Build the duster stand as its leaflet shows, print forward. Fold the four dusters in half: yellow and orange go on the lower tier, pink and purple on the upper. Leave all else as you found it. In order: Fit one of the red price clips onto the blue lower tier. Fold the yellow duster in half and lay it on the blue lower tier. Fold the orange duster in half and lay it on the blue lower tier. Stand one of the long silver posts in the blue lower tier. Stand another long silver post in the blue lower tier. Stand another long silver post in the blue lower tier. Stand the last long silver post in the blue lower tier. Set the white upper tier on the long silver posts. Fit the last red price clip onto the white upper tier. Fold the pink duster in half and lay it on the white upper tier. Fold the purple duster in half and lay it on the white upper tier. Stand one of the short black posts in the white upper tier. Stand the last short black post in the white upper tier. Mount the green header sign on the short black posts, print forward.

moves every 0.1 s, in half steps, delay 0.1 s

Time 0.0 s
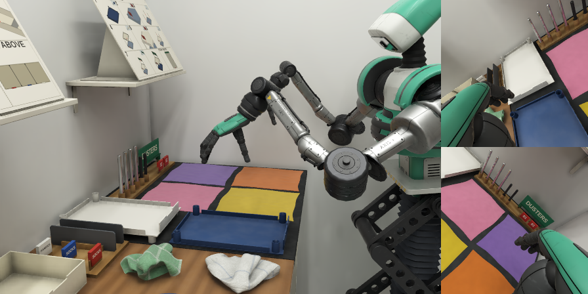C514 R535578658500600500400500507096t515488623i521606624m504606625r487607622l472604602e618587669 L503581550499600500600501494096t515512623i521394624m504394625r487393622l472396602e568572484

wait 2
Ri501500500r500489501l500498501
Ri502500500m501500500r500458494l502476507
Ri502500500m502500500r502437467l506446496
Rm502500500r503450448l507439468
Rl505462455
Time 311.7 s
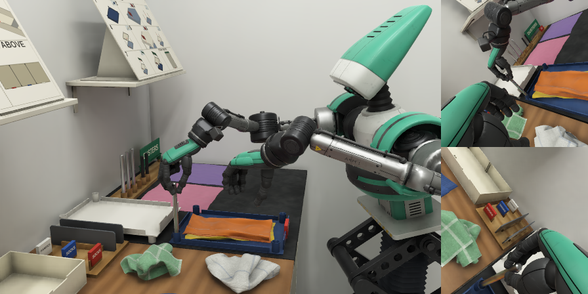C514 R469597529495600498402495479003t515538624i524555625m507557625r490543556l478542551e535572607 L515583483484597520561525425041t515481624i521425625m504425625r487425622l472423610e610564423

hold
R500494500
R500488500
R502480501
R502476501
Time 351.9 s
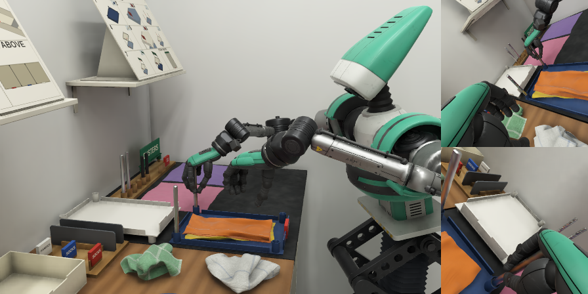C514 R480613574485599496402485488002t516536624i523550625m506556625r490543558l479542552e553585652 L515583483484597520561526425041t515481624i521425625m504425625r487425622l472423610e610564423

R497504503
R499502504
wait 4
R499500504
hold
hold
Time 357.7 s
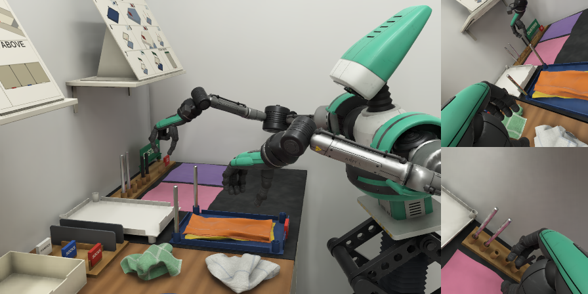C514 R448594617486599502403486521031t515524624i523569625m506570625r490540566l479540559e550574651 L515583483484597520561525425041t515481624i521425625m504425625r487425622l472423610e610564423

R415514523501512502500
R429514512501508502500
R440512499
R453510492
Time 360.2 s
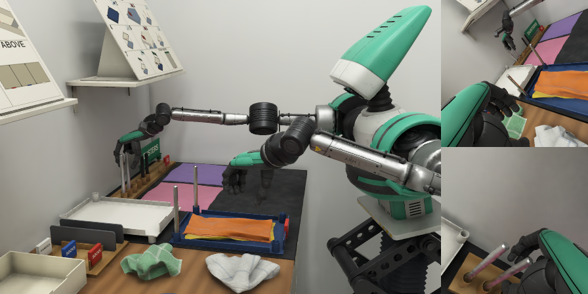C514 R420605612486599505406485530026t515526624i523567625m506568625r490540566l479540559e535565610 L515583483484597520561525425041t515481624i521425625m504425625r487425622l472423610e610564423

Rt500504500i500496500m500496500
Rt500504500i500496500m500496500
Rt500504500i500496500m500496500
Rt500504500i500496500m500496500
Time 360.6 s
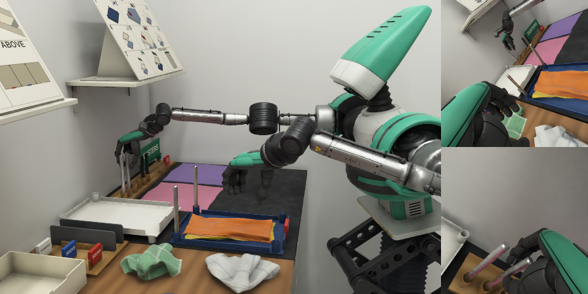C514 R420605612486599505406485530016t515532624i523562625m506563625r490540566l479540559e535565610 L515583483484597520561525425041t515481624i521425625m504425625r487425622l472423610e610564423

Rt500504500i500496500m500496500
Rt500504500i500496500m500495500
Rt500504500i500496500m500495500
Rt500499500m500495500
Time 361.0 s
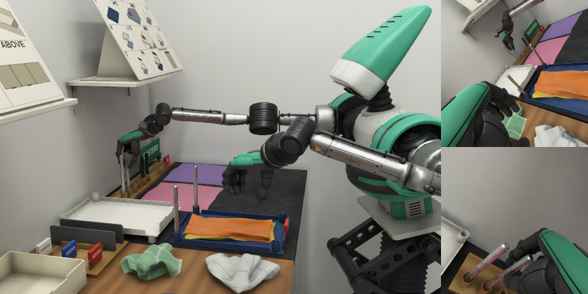C514 R420605612486599505406485530008t515535625i523558625m506557625r490540566l479540559e535565610 L515583483484597520561525425041t515481624i521425625m504425625r487425622l472423610e610564423

Ri500501500m500495500
Rt500504499i500498500m500500499
Rt500510497i500497499m500500499r500500498l500500499
Rt500509498r500500497l500500497
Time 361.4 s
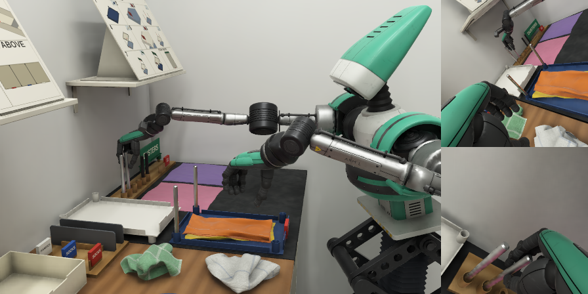C514 R420605612486599505406485530006t515535625i524558626m506555625r490540566l479540559e535565610 L515583483484597520561525425041t515481624i521425625m504425625r487425622l472423610e610564423

Rt500506498
Rr500500497l500500498
Rl500501498
Rt501506499m500498499r500501498
R501492498i499496499r500501498l500501498
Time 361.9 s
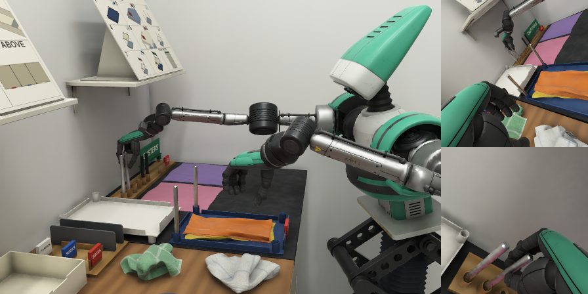C514 R420605612486599505406485530005t515537624i524557626m506555625r490540562l478540555e535565610 L515583483484597520561525425041t515481624i521425625m504425625r487425622l472423610e610564423

R501484498
R500468500t501506498r499501498 L501498498500502500500
R502456501 L499498498
R507452498 L499498498500504500500
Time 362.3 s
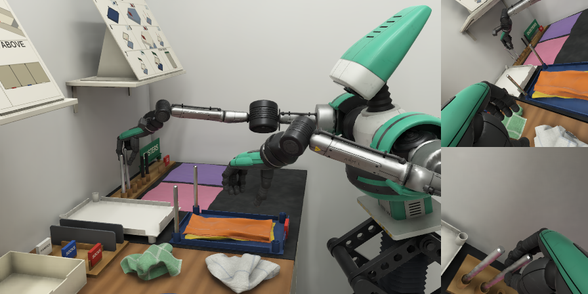C514 R420601612486599505406485530004t515537624i524557626m507555625r490541559l478541554e535563609 L515583483484597520560525425041t515481624i521425625m504425625r487425622l472423610e610564423

R520468495 L499498496
R530484496t502507498i498495498l501500499e510532594 L497498497500502500500
R544490491r500501499 L496496499500502500500
R561492481 L499496498500504500500
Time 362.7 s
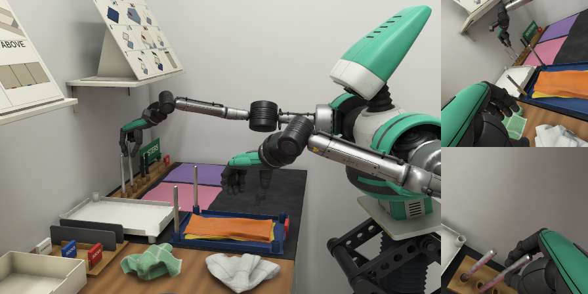C514 R424595611485599505406484530004t515537624i524557626m507555625r490542559l478541553e536565619 L514582482485597520559525423041t515481624i521425625m504425625r487425622l472423610e609564423

R578490473498496499500i499495498r500501499l500500499 L498496493500506500500
R580490463498488499500 L498498493500506500500
R572488449501480498500 L498496493500506500500
R560486431501476498500 L496496493500506500500
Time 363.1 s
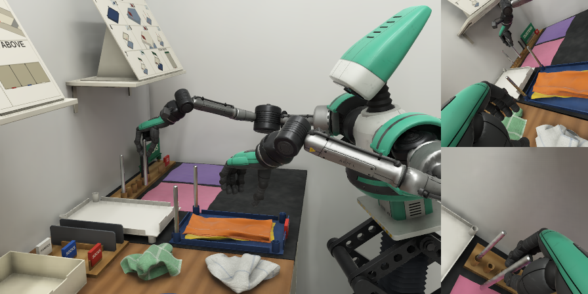C514 R439593605484599504405484525004t515537624i524557625m506555625r490543558l478541552e541571637 L514582481486597521556525421041t515481624i521425625m504425625r487425622l472423610e607565423

R552486414499476498500 L494496492500506500500
R545486402499476498500e494496490 L495498495500506500500
R540488395501476498500e489492478 L496496493500506500500
R541488393501476498500 L496496493500506500500
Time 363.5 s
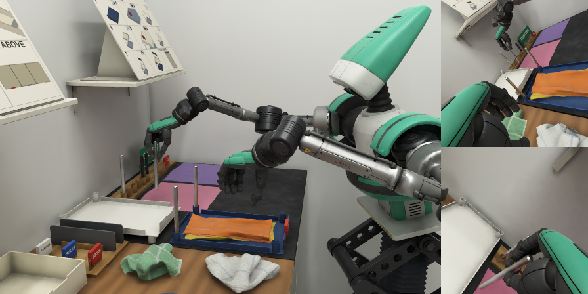C514 R449590587485599501402485509004t515537624i524557625m506555625r490543558l478541552e542572639 L513581479487597522553525419041t515481624i521425625m504425625r487425622l472423610e605566424

R542490395500476500500 L496496493499506502500
R547494403500474500500 L495496495500506500500
R554496413498474499500 L496496493500506500500
R562496423498472499500 L496496493500506500500
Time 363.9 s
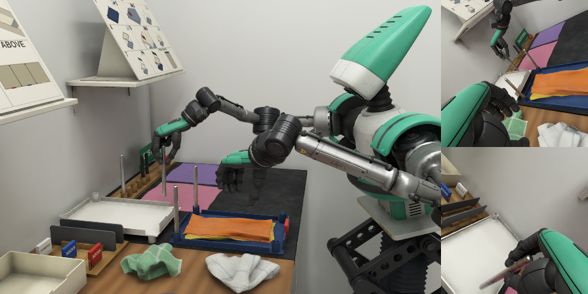C514 R459588566485599499402485491004t515537624i524557625m506555625r490543558l478541552e540572633 L511581478488597522549526417041t515481624i521425625m504425625r487425622l472423610e603567424

R569498429500468500500e500502500 L495496495500506500500
R574500433501466498500 L497496495500506500500
R575500435501464498500 L497496495500506500500
R579500436501464498500 L496496493500506500500
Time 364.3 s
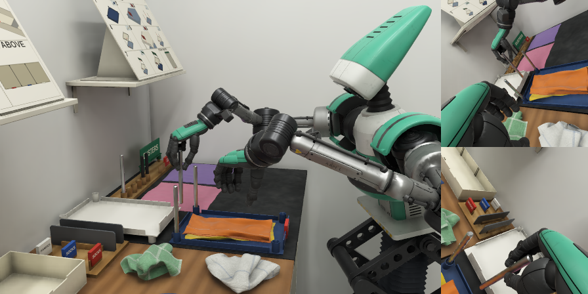C514 R473588551486599496406485469004t515537624i524557625m506555625r490543558l478541552e540573633 L511580477488597523545526415041t515481624i521425625m504425625r487425622l472423610e600568424

R582500439500466500500 L496496493500506500500
R584500442498466499500 L496498493500506500500
R585500444499466498500 L495498495500506500500
R585500444501468498500e497500489 L495496495500506500500
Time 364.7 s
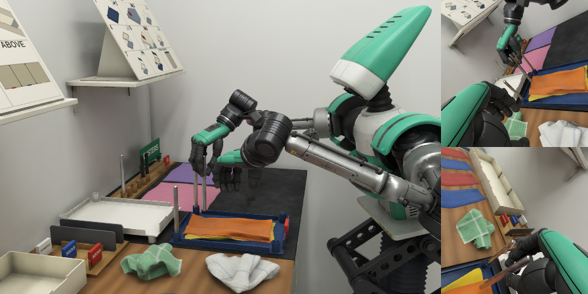C514 R490588538487599492417484447004t515537624i524557625m506555625r490543558l478541552e540575632 L510579475489597523541526413041t515481624i521425625m504425625r487425622l472423610e598569425

R586500442500470500500e494498484 L496496493500506500500
R590502441500472500500e492500477 L496496493499506502500
R592506442501476498500e491506471 L496498493500506500500
R592506444501476498500e490504466 L495496495500506500500
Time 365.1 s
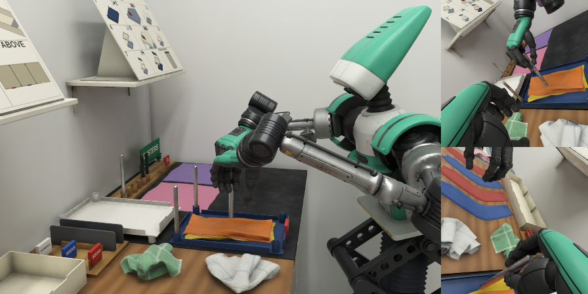C514 R509589527489599490430485431004t515537624i524557625m506555625r490543558l478541552e539576628 L509579474490597524538526411041t515481624i521425625m504425625r487425622l472423610e595570426

R591510446500476500500e492506467 L495496495498506499500
R582514456500478500500e495508472 L495498495
R569514467498482499500 L498496493500504500500
R551516478499486498500 L499496496500504500500
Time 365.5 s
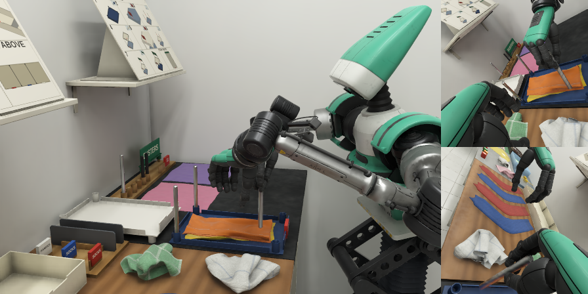C514 R526591516491599488441485420004t515537624i524557625m506555625r490543558l478541552e537577622 L508578472491597524535525410041t515481624i521425625m504425625r487425622l472423610e593570426

R539518487501490498500 L499498498500504500500
R527518493500494500500 L496498499
R518520496 L498498499500502500500
R511516499
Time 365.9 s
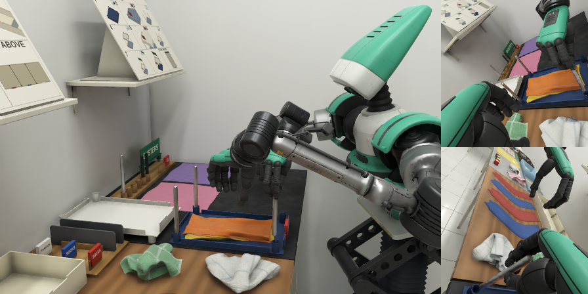C514 R534595514492599487447485417004t515537624i524557625m506555625r490543558l478541552e537579620 L507578472492597524532525409041t515481624i521425625m504425625r487425622l472423610e591571427

hold
hold
hold
R500500500
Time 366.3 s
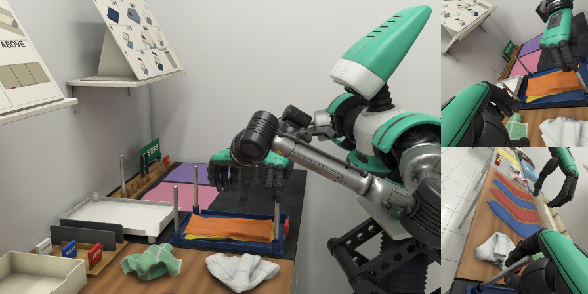C514 R535596514492599487447485417004t515537624i524557625m506555625r490543558l478541552e538580620 L507578472492597524532525409041t515481624i521425625m504425625r487425622l472423610e591571427

R500504500
R500508500
R500508500502500501500
R500510500
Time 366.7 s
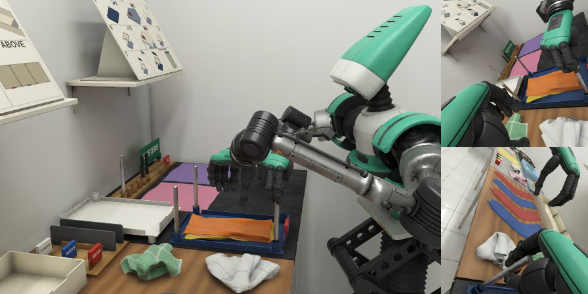C514 R535597513492599487446485417004t515537624i524557625m506555625r490543558l478541552e538581620 L507578472492597524532525409041t515481624i521425625m504425625r487425622l472423610e591571427

R500512500
R500516500
R500516500
R500514500
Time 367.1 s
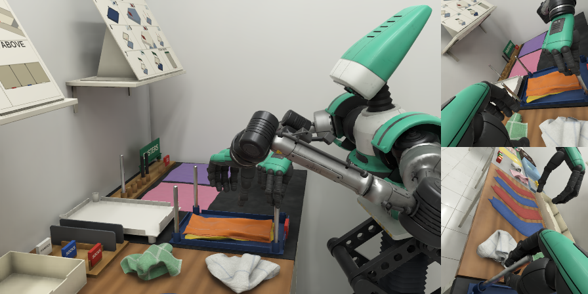C514 R535600513492599488447485417004t515537624i524557625m506555625r490543558l478541552e538582620 L507578472492597524532525409041t515481624i521425625m504425625r487425622l472423610e591571427

R500514500
R500512500
R501510502
R501508502
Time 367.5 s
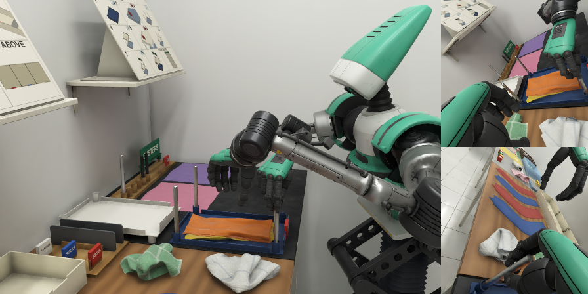C514 R535603513492599488447485417004t515537624i524557625m506555625r490543558l478541552e538584620 L507578472492597524532525409041t515481624i521425625m504425625r487425622l472423610e591571427

R500506500
hold
hold
hold
R502500501
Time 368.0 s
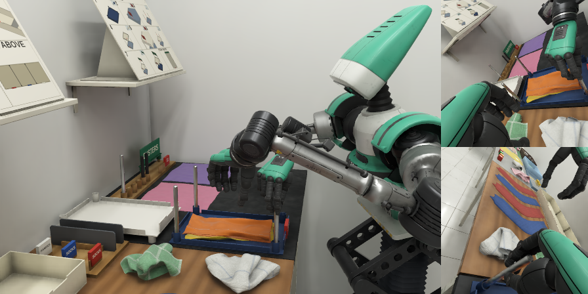C514 R535604513492599488447485417004t515537624i524557625m506555625r490543558l478541552e539584621 L507578472492597524532525409041t515481624i521425625m504425625r487425622l472423610e591571427

R502504501
R500508500
R500510500
R500508500
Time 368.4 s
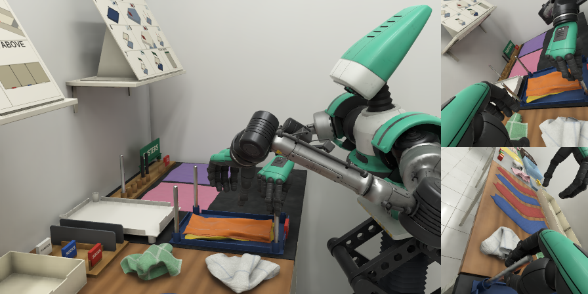C514 R535606513492599488447485417004t515537624i524557625m506555625r490543558l478541552e539585621 L507578472492597524532525409041t515481624i521425625m504425625r487425622l472423610e591571427

R501508502
R499508502
R500508500
hold
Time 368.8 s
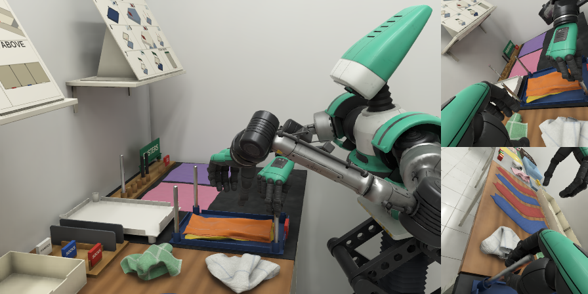C514 R535606514491599488447485417004t515537624i524558625m506555624r490543558l478541552e539585621 L507578472492597524532525409041t515481624i521425625m504425625r487425622l472423610e591571427

hold
Rt501505499m500500501
Rt500502500i500498500m500499500
Rt500499500i500501500m500501500
Rt500499500i500501500
Rt500498500i500502500m500502500
Rt500498500i500503500m500503500
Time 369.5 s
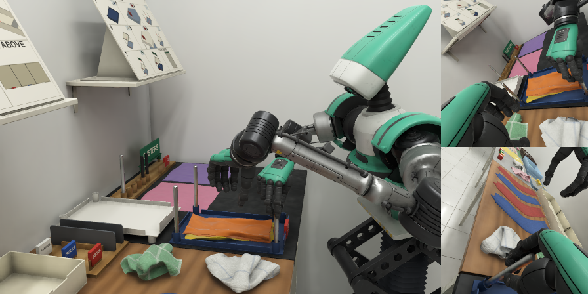C514 R535607513491599488447485417006t515536625i524559626m506555625r490543558l478541552e539586621 L507578472492597524532525409041t515481624i521425625m504425625r487425622l472423610e591571427

Rt500494500i500506500m500507500r500499501l500500501
Rt500489500i500510500m500512501r500500503l500500503
Rm500511501r500498506
Rl500500503
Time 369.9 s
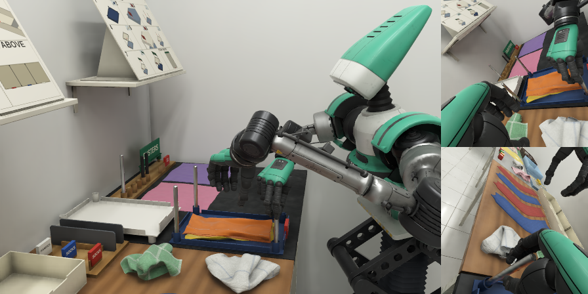C514 R535607513492599488447485417019t515530625i524565626m506563625r490542559l478541553e539586621 L507578472492597524532525409041t515481624i521425625m504425625r487425622l472423610e591571427

Rr500500502l501498504
Rr500500502
Rr500500502l501499503
hold
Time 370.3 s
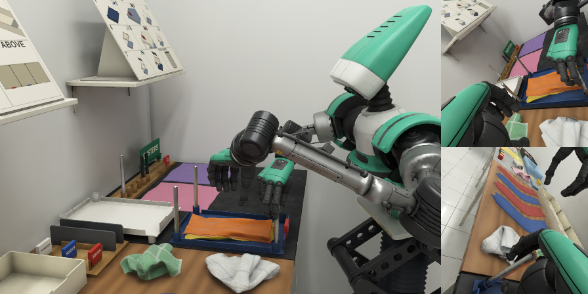C514 R535607513492599488447485417031t515524625i524570626m506570626r490541564l479539558e539586621 L507578472492597524532525409041t515481624i521425625m504425625r487425622l472423610e591571427

hold
hold
hold
hold
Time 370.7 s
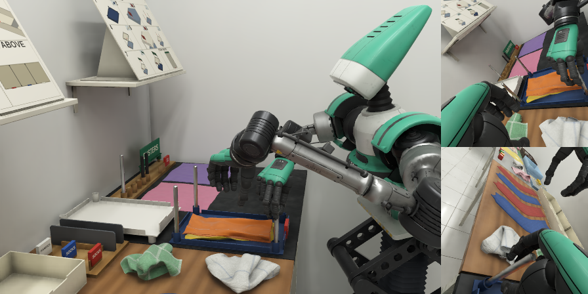C514 R535607513492599488447485417031t515524625i524570626m506570626r490541566l479539559e539586621 L507578472492597524532525409041t515481624i521425625m504425625r487425622l472423610e591571427

R500488500
R499474502
R497462503
R492454506e492470500
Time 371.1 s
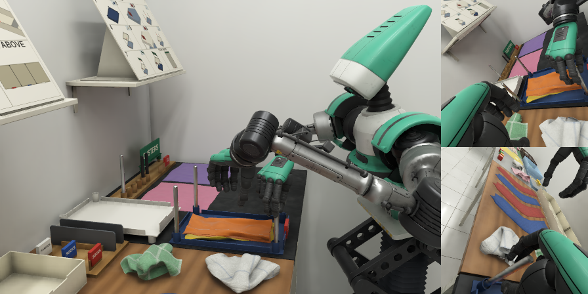C514 R535605514492599488447485417031t515524625i524570626m506570626r490541566l479539559e539585621 L507578472492597524532525409041t515481624i521425625m504425625r487425622l472423610e591571427

R484448514500506500500
R472444521500514500500
R451450535498520499500 L500498500
R432458546498526499500
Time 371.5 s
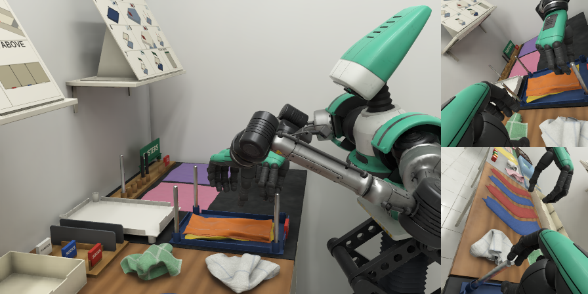C514 R531594516491599488443485419031t515524625i524570626m506570626r490541566l479539559e537579621 L507578472492597524532525409041t515481624i521425625m504425625r487425622l472423610e591571427

R422476552500530500500 L500500500
R420488551499530502500
R420496553499530502500
R417496555499530502500
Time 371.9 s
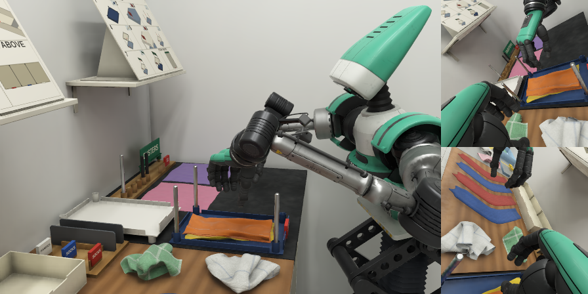C514 R516589526489599489428485432031t515524625i524570626m506570626r490541566l479539559e538576627 L507578472492597524532525409041t515481624i521425625m504425625r487425622l472423610e591571427

R415496556499530502500e507492527
R415498556499530502500e508490525
R416498558499530502500
R416496558499530502500
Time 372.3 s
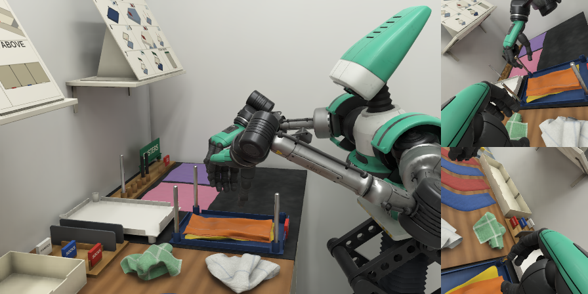C514 R498588537486599492416484449031t515524625i524570626m506570626r490541566l479539559e540575633 L507578472492597524532525409041t515481624i521425625m504425625r487425622l472423610e591571427

R418498561499530502500
R419498561499530504500
R423498562499530504500
R427498563499528502500
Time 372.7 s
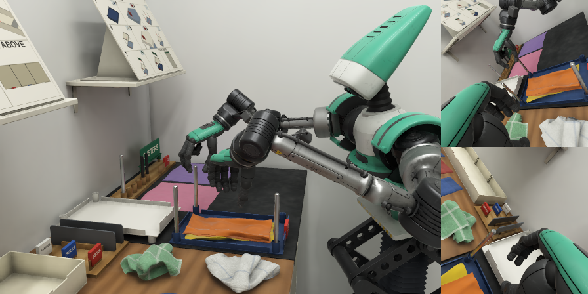C514 R481588550484599494407483468031t515524625i524570626m506570626r490541566l479539559e541575635 L507578472492597524532525409041t515481624i521425625m504425625r487425622l472423610e591571427

R430498568499526502500
R435500574499524502500e505490514
R442502584501524502500
R451502592501522502500
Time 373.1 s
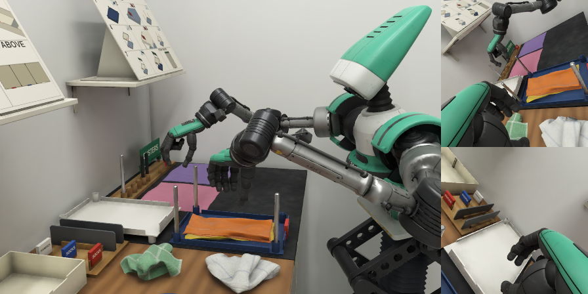C514 R466588564482598497403482487031t515524625i524570626m506570626r490541566l479539559e542574637 L507578472492597524532525409041t515481624i521425625m504425625r487425622l472423610e591571427

R455504600499520502500
R456506604499520502500
R456508604499520502500
R453510597499520502500e511494520
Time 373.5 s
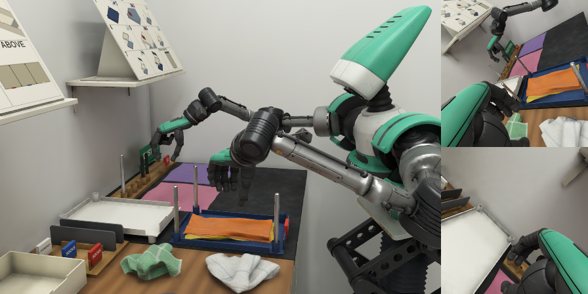C514 R455589584481598500402481501031t515524625i524570626m506570626r490541566l479539559e545574643 L507578472492597524532525409041t515481624i521425625m504425625r487425622l472423610e591571427

R450512586499520502500
R446510572501520502500
R436512553502516501500
R428514537502514501500
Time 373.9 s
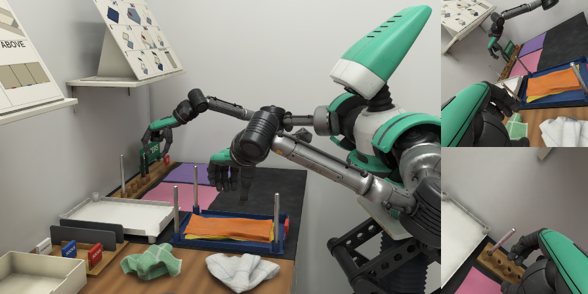C514 R445592603481598503403480515031t515524625i524570626m506570626r490541566l479539559e546573644 L507578472492597524532525409041t515481624i521425625m504425625r487425622l472423610e591571427

R425516524
R430518514
R437516510
R447514506
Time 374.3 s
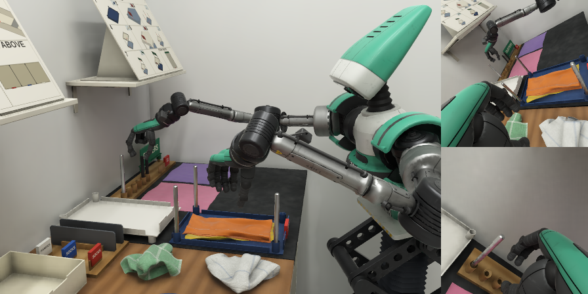C514 R430596609482598504404481521031t515524625i524570626m506570626r490541566l479539560e540571633 L507578472492597524532525409041t515481624i521425625m504425625r487425622l472423610e591571427

R460512504
R471508501
R484504500499500502500
hold
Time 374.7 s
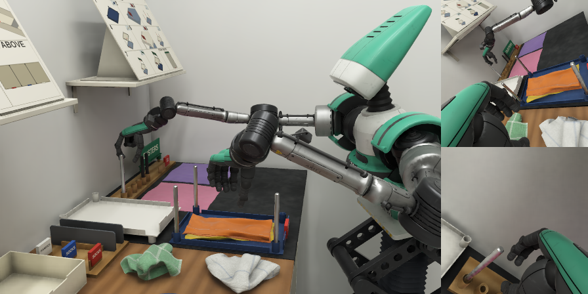C514 R421599610481598505404481521031t515524625i524570626m506570626r490541566l479539560e536568621 L507578472492597524532525409041t515481624i521425625m504425625r487425622l472423610e591571427

hold
hold
R500502494
R497504487
